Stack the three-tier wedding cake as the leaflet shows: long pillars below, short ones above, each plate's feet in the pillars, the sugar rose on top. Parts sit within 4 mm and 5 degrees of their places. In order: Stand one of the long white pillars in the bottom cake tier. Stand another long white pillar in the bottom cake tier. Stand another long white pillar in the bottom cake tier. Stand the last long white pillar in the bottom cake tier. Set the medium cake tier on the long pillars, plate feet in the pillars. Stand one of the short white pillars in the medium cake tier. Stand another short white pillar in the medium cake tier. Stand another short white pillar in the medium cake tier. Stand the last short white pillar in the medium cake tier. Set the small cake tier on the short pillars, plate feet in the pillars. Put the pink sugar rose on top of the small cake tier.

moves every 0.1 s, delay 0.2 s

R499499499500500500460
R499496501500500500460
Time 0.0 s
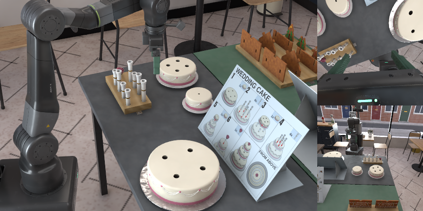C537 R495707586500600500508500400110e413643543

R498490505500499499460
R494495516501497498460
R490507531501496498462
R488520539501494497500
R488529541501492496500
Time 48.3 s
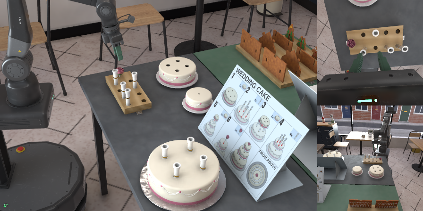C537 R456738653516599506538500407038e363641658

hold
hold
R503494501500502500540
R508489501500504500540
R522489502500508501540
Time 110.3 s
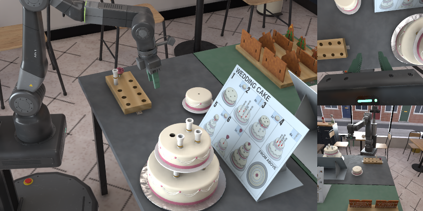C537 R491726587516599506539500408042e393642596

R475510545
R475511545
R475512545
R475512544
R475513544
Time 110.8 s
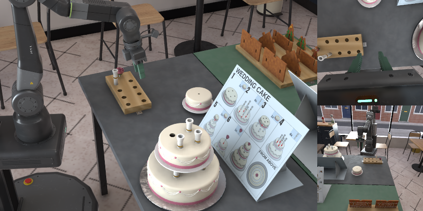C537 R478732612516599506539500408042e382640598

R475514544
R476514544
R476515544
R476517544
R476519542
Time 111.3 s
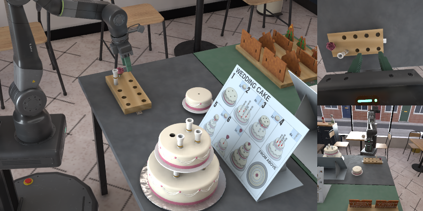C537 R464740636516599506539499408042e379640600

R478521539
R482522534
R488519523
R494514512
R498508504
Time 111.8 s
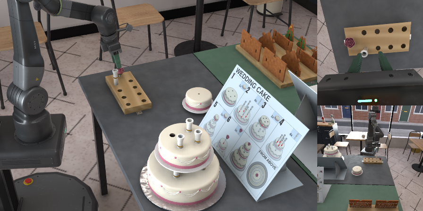C537 R452751657516599506539499408042e382641608

hold
hold
hold
hold
hold
R500500498
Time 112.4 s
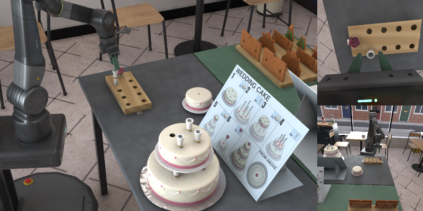C537 R451754659516599507539500408042e383641609

hold
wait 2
R501503499
R501508499
R500514500
R500518500
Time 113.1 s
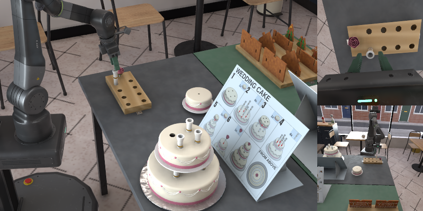C537 R451754659516599507539500408042e384642609

R500515499
R500510499500500500479
R499506499
R500503500
R500501499
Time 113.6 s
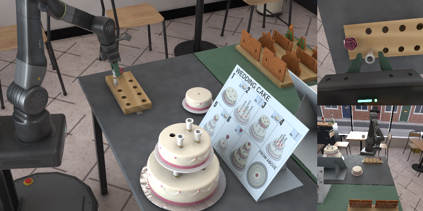C537 R451762659516599507539500408042e387643614

hold
R499500499500500500495
hold
hold
hold
R500493499
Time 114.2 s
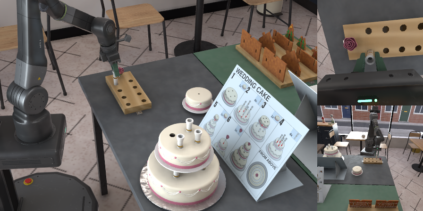C537 R451763659516599507539500408024e388643614

R500484499
R502474495
R505468489
R510468476
R515471464
R518474457
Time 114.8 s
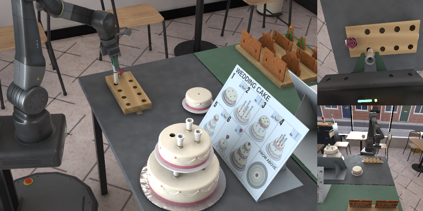C537 R453751655516599507539500408024e381641605

R519476456
R519478455
R519480454
R519481453
R520481453
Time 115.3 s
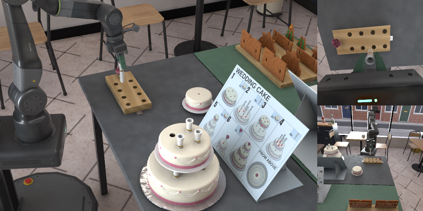C537 R463738632515599507539501408024e376640597

R520482454
R520483454
R520484453
R520484452
R520485452
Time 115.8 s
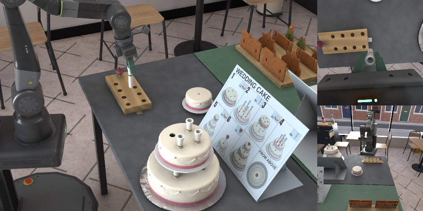C537 R474728607515599507539501408024e378640596

R521485453
R521486453
R520486452
R520487452
R520487453
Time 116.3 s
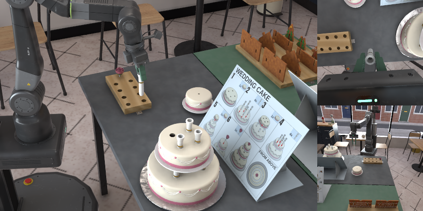C537 R485719581515599507539501408024e389641594

R520488453
R519488453
R519489452
R519490452
R520491452
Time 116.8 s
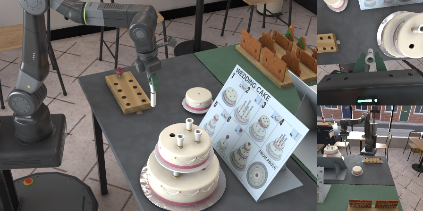C537 R497712555515599507539501408024e405645586

R520493453
R519497455
R516501460
R511505473
R505508486
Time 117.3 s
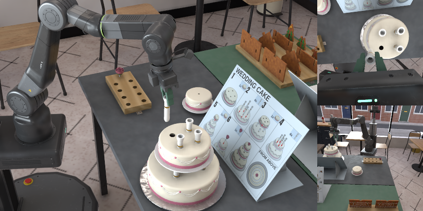C537 R508709529515599507539501408024e422655573

R501505495
hold
hold
hold
hold
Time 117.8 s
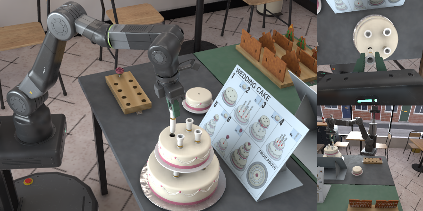C537 R511712522515599507539500408024e425657571

hold
R498498503
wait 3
R498503500
R498507500
R498509500
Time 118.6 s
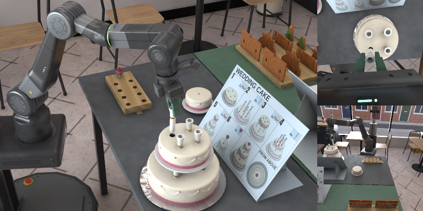C537 R510712523515599507539500408024e424657571

R499510501
R499512501
R499514501
R499520501
R499524501
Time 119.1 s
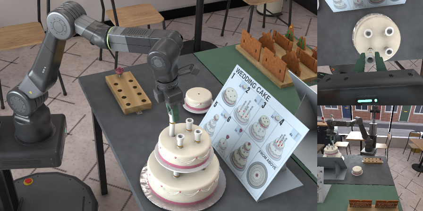C537 R510718523515599507539500408024e424657571

R499521501
R498514501500500499514
R498507501
R499502501
hold
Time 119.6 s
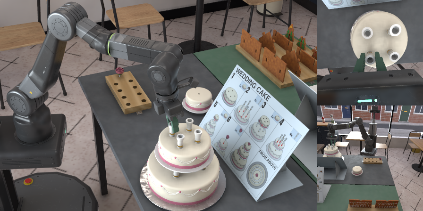C537 R510729523516598507539500408024e425657571

R499500501
hold
hold
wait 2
R499492501
R499484502500500500540
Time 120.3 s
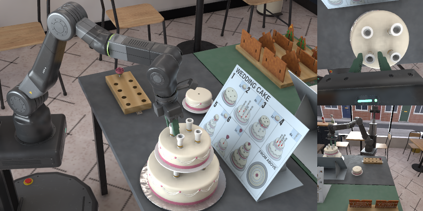C537 R510730523516598507539500408038e425657571

R498478507500500500540
R498478516500500501540
R499486532499500501540
R501496546499500501540
R503503553500501501530
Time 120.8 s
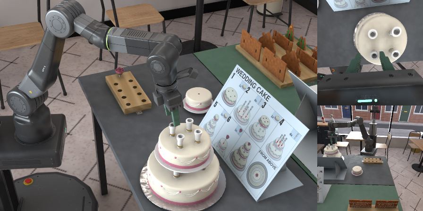C537 R510721530515599507539500408070e422654575

R505508553500501501500
R507511552499500501500
R509511551499500501500
R511513550500500502500
R513515550500500502500
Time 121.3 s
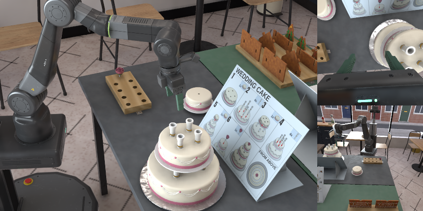C537 R514725558513599505538499407078e420651587

R515516549
R516516548500501501500
R517517547500501502500
R519517546499500502500
R521518545
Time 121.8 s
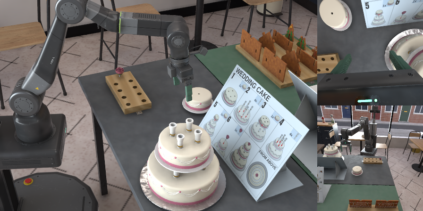C537 R522735585510599504537500407100e427655597

R522519544500500501500
R523519543500501502500
R524520541
R526521540500500501500
R527522539500500501500
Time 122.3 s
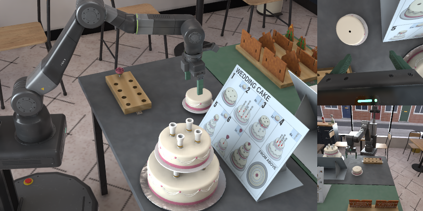C537 R535745610506600502536500407100e441666608

R528524537500500501500
R529525535500500501500
R528526531
R525527527500501500500
R517522517
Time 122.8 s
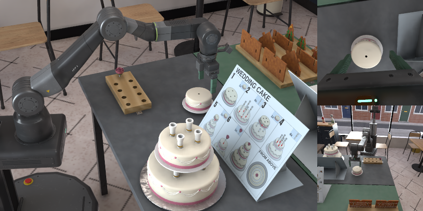C537 R551759630503600502536500407100e457687619

R508516508500500500500
R502506502
hold
hold
hold
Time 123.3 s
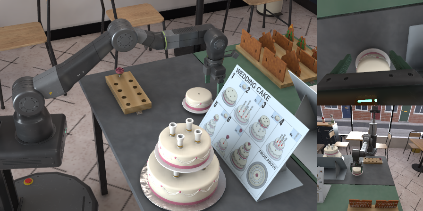C537 R556767635503600501535500407100e463697623

hold
hold
R500499498
R500499497
hold
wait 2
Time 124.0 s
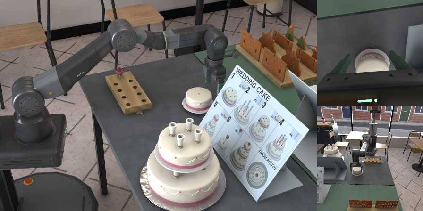C537 R556767634503600501536500407100e463697623

R499504500
R499509500
R498510499
R497510498
R496517497
R496525497
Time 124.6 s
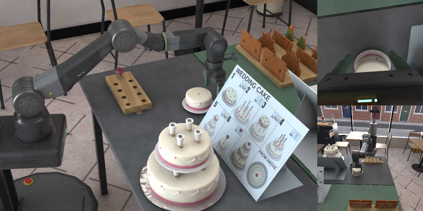C537 R556771634503600501536500407100e463697623

R497523498
R499516500
R499508500
hold
hold
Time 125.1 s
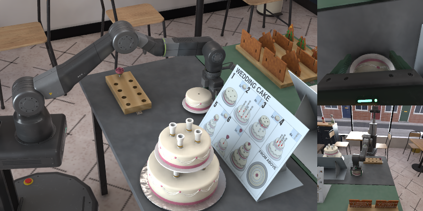C537 R555781633503600501536500407100e464699623

hold
R496499498
R492499496
R488499494500499500500
R484499492
R480499490500498500500
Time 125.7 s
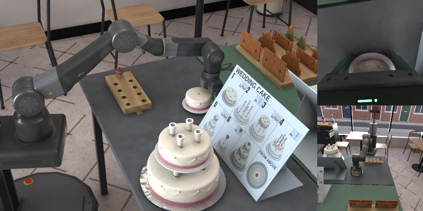C537 R553781632503600501536500407100e462695622

R478499489500497500500
R477499488500497500500
R477499488500498500500
R477499488500498501500
R477499488500497501500
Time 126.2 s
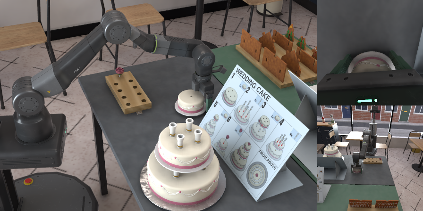C537 R542782627504600501540500408101e455683619

R478499487500497500500
R478499487500498500500
R477499488500497501500
R478499488499497501500
R478499488499497500500
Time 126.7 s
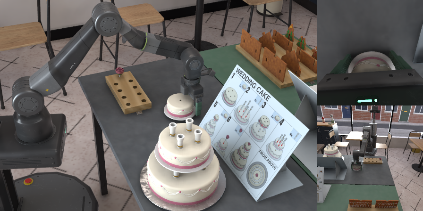C537 R531782621503600502544500410101e448674615

R478499488500498500500
R478499487500498500500
R478499487500497500500
R478499487500497501500
R478499487500498501500
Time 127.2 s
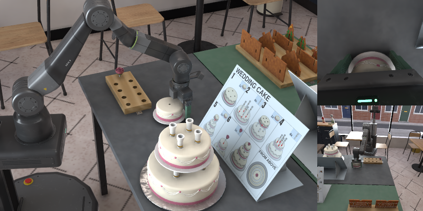C537 R520781615504600502548500412101e443668612

R478499488500498500500
R478499488500497500500
R478499487
R478499487499498500500
R478499487500497500500
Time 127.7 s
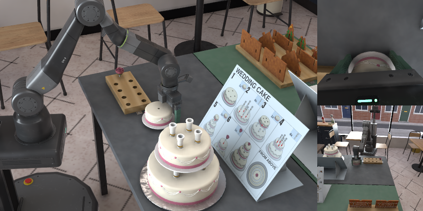C537 R509781608503600502553500415101e436662608

R479500487500497500500
R479500487500498501500
R478499487500498501500
R478499487499497500500
R478499488499497500500
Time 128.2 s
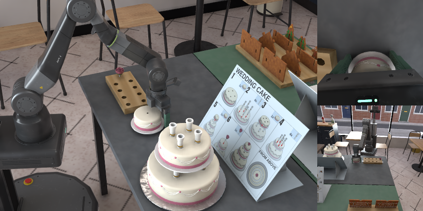C537 R497782601503600503556500417101e430658605

R478499488500498500500
R478500487500498501500
R478500487500498501500
R478499487500498500500
R479499487500498500500
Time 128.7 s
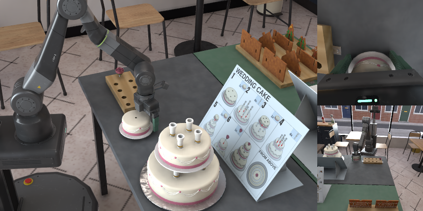C537 R485782593503600502561500420101e422653601

R479499488500497500500
R480499489
R481499489500498500500
R484500491500498500500
R488499493
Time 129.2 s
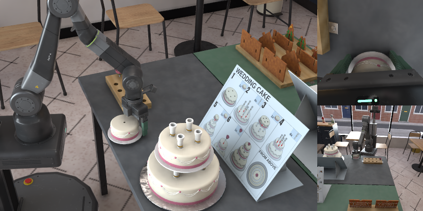C537 R474781587503600503564500423100e416649598

R492499496499499501500
hold
R499500500
hold
hold
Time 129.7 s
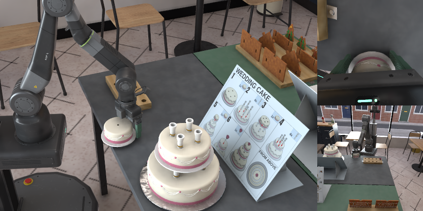C537 R470781584502600502566500425100e414649597

hold
R500500500
hold
R500500500
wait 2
R501493502
R503485504500500499460
R502477503500500499460
